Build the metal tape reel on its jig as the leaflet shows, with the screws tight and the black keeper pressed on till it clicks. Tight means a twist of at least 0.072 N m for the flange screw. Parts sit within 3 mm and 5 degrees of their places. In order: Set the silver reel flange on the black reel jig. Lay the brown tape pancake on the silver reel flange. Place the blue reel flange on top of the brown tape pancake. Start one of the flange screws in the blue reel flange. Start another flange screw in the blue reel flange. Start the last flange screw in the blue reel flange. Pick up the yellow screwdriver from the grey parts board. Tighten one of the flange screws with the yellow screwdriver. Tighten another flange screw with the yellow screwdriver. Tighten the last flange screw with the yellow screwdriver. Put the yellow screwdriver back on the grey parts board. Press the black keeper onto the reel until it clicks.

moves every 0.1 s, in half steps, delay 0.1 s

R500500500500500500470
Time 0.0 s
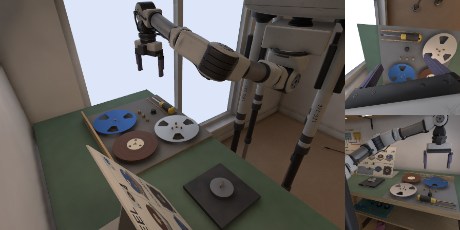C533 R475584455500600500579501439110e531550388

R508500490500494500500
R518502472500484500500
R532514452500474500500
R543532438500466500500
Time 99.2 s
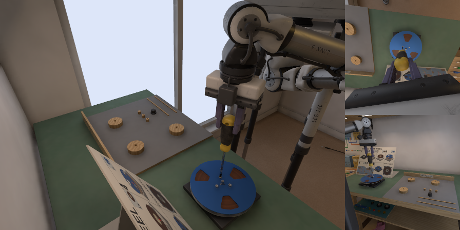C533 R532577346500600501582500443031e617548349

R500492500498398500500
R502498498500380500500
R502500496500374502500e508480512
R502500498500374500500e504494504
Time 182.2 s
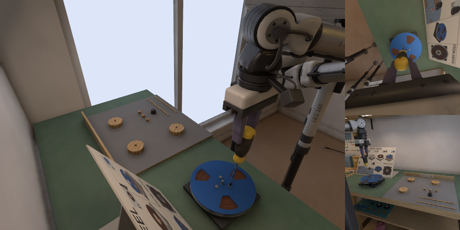C533 R539577338500600500418500443031e625541354

R500504498500516500500
R500504496500536500500
R500504496500554500500
R498502496500554500500
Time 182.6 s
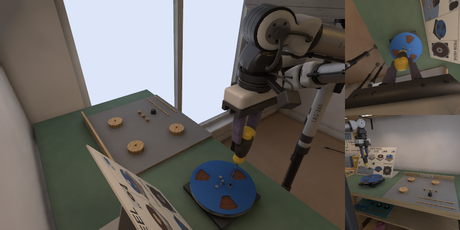C533 R539578338500600500411500454031e625543353

R498502498500544500500
R500502498498526500500
hold
R500502498500504500500
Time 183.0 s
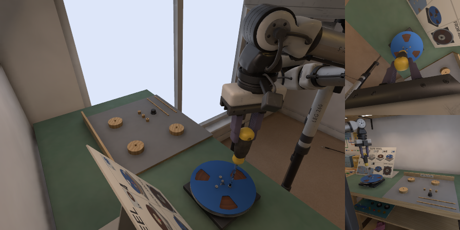C533 R539578337500600500402500482031e624546351

hold
hold
R498504500500528500500
R498504498500558500500
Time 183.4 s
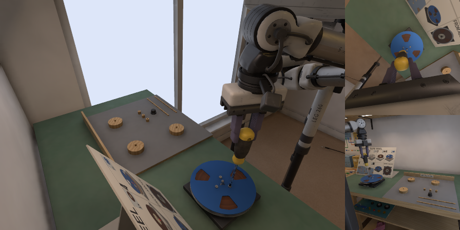C533 R539578337500600500401500483031e624546351

R496504498500572500500
R496504498500570500500e498502500
R496504498500558500500
R498504498500546500500
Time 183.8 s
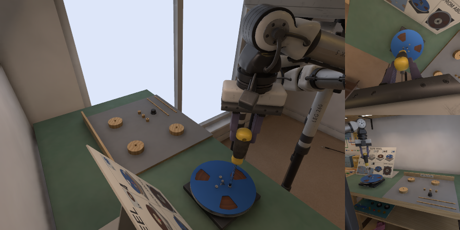C533 R538578337500600500405500531031e623548350

R498504498500528500500
hold
hold
R500502500500490500506
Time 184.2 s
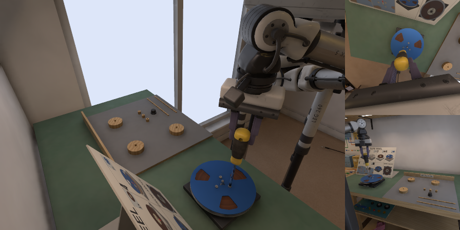C533 R538578337500600500411500545031e622549350

R500498500500478500500
R500486500500480500500
R500472502
R496456510498504500500
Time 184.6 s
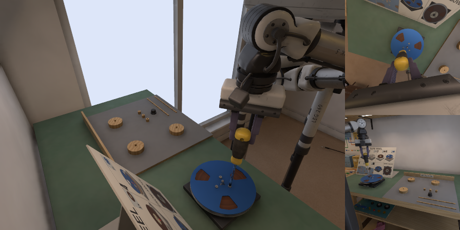C533 R538577337500600500406500535031e623547351

R492450524498514500500
R479462556500532500500
R467480586502548500500
R457494606502560500500
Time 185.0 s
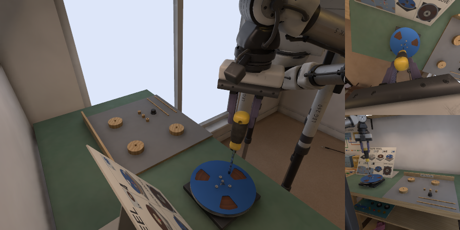C533 R536568342500600500411500545031e620543352

R457500612502564502500
R455504614506564504500
R455508614508562508500
R453510614510560510500
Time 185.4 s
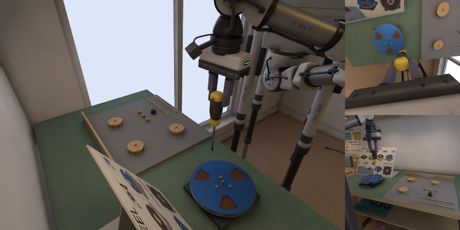C533 R528568365499600501438498579031e611544350

R455512614510560510500
R455512616508562512500
R455512616508562514500
R455512614508560514500
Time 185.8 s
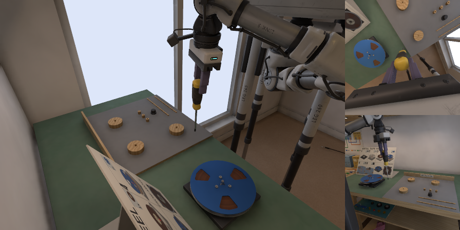C533 R518570388494599509478490597031e597547349

R453512614506560516500e410526507
R453512614504560518500
R455512614504560518500
R455516614504560518500
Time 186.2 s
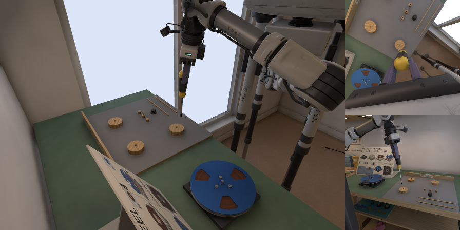C533 R509573412488598516522487597031e580552350

R455522612506560522500
R457534602514554530500
R461548592524548538500
R465560580530544544500
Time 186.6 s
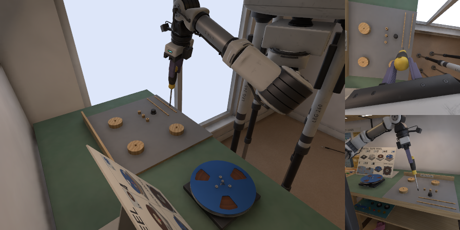C533 R499579437480593529565490576031e561563355

R471568568532538546500
R480568550530526538500
R488564530526514530500e528624490
R494562510522504522500
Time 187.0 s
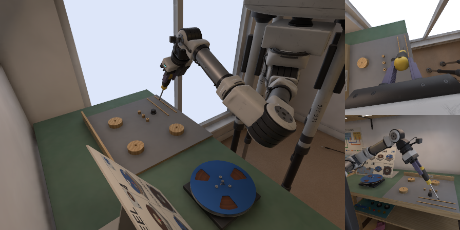C533 R494591449466579551582498558031e562582352

R500562498520500514500
R508558486512500506500
R514558478504500502500
R516558476
